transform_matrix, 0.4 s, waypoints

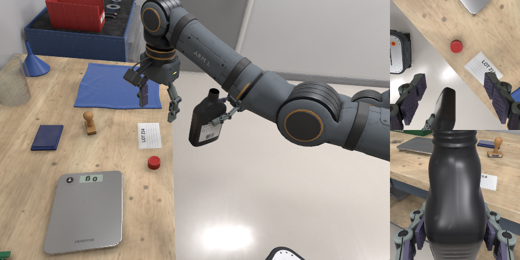R 664 61 985, 32 88 -35, 94 -34 0, 57. L 681 307 1129, 1 0 -100, 99 13 1, 78. Camera 322 671 1537, 40 -62 -67, -76 -64 14
right matrix: 0.121 0.939 0.322 0.664 0.326 -0.344 0.881 0.061 0.937 -0.001 -0.348 0.985; gripper: 0.057
left matrix: -0.134 0.991 0.005 0.681 0.991 0.134 0.004 0.307 0.003 0.006 -1.000 1.129; gripper: 0.078

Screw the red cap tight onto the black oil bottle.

right matrix: 0.118 0.939 0.323 0.663 0.322 -0.344 0.882 0.060 0.939 -0.001 -0.343 0.987; gripper: 0.035
left matrix: -0.133 0.991 0.005 0.680 0.991 0.133 0.004 0.306 0.004 0.006 -1.000 1.130
